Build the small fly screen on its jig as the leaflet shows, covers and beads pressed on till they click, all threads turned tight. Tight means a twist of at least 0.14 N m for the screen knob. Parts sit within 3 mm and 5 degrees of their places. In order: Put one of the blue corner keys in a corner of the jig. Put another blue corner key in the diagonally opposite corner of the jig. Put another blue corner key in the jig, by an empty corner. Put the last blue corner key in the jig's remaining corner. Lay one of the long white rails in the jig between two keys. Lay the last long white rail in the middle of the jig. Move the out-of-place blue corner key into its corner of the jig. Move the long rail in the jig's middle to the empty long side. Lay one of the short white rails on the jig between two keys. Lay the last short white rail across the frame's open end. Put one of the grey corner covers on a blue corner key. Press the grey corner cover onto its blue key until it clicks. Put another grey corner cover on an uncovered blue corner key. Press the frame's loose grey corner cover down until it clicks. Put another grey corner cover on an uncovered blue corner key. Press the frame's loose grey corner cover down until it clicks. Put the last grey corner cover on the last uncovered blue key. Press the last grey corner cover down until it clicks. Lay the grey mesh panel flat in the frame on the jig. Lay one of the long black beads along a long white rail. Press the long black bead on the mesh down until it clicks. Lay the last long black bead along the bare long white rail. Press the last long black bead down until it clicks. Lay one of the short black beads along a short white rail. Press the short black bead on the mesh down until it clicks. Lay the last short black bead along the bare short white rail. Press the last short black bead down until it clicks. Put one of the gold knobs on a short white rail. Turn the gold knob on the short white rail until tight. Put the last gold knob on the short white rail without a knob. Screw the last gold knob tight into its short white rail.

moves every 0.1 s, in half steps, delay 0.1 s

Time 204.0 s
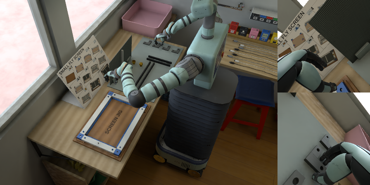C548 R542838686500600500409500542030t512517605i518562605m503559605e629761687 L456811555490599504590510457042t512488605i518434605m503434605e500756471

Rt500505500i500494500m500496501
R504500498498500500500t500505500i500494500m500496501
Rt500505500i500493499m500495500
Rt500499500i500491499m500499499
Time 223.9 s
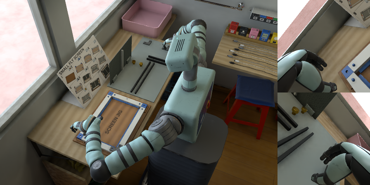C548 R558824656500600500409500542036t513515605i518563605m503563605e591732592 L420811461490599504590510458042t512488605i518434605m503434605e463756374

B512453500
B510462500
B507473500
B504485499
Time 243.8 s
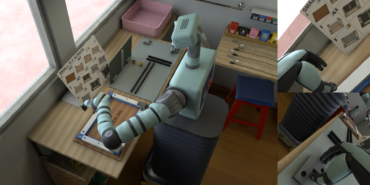C548 R570838664500600500458500409034t513516604i517562605m503563605e589750631 L428811495490599504590510458042t512488605i518434605m503434605e472756412

Rt500505500i500494500m500495500
Rt500504500i500494500m500495500
Rt500504500i500493500m500495500
Rt500504500i500492499m500495500
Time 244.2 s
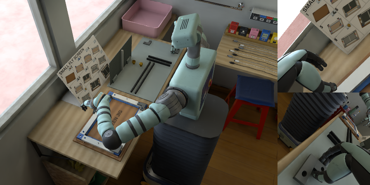C548 R570838664500600500458500409024t513522604i518560606m503557605e589750631 L428811495490599504590510458042t512488605i518434605m503434605e472756412

Rt500502500i500490499m500495500
Rt500499500i500490499m500500499
Ri500491499
Ri500489499
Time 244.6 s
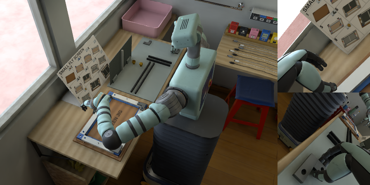C548 R570838664500600500458500409021t513522605i518557607m503555605e589750631 L428811495490599504590510458042t512488605i518434605m503434605e472756412

Ri500490499
Ri500489499
R504502502502500500500t500505499i500491497
Rt501512497i499487495m500498499
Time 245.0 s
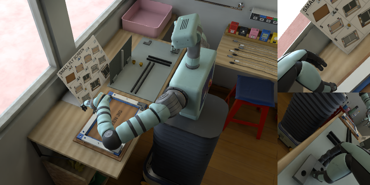C548 R570838664500600500458500409021t513521605i518554608m503555605e589750631 L428811495490599504590510458042t512488605i518434605m503434605e472756412

Rt501518495i499484494m501496499
R506498502t502518495
R504476502i498483494m500495499
R496450494500504500500i498485494
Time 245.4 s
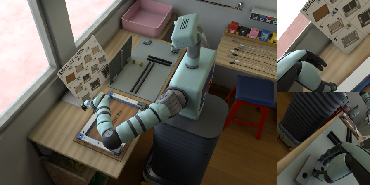C548 R571837664500600500458500409017t512523604i519552607m504555605e589749631 L428811495490599504590510458042t512488605i518434605m503434605e472756412

R474438470500514500500t503517495 L502496498
R452440446500524500500
R434458430500528500500
R426480422500528502500
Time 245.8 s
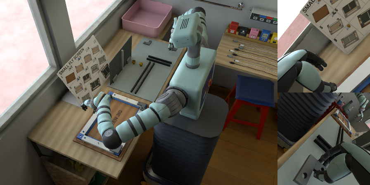C548 R565827659501600501449501414017t512523604i518551606m503554605e596735631 L428811495490599504590510458042t512488605i518434605m503434605e472756412

R422492422498528502500
R422494422498530500500
R424496422500530500500e492482498
R424496420500528502500t504517495
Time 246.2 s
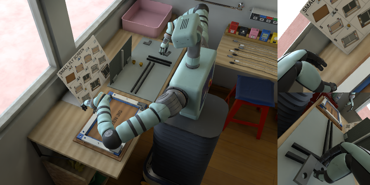C548 R546825640501600501430501429017t512523604i518551606m503554605e600728630 L428811495490599504590510458042t512488605i518434605m503434605e472756412

R424496420498528502500
R426496420498530502500
R426496422500530502500
R424496422500528500500
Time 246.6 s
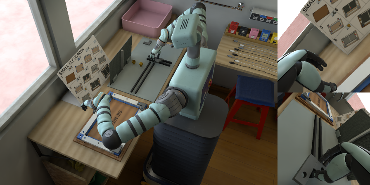C548 R529825623500600500416501446017t513523605i518551606m503554605e596726630 L428811495490599504590510458042t512488605i518434605m503434605e472756412

R422496420500528500500
R424496420500528502500
R426494422500528502500
R426494424500530500500
